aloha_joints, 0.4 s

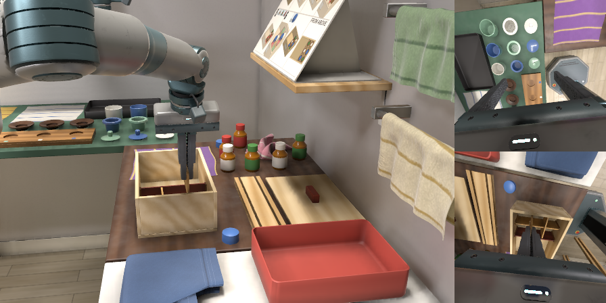R joints 112 45 -117 111 -71 62 -32, 566 -191 132, 0 25 -97, -100 0 0, 3. L joints 6 101 16 125 112 -102 38, 371 481 272, 0 0 -100, 0 -100 0, 128. Torso joints 624. Base. Camera 476 -1122 532, 18 92 -35, 98 -19 0
[0.110, 1.762, 0.282, 2.177, 1.958, -1.773, 0.665, 1.00, 1.961, 0.789, -2.045, 1.935, -1.242, 1.086, -0.562, 0.02, 0.624, 0.000, 0.000, 0.000]

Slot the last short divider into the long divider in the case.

[0.110, 1.762, 0.282, 2.177, 1.958, -1.773, 0.665, 1.00, 1.940, 0.788, -2.052, 1.937, -1.265, 1.068, -0.557, 0.00, 0.624, 0.000, 0.000, 0.001]
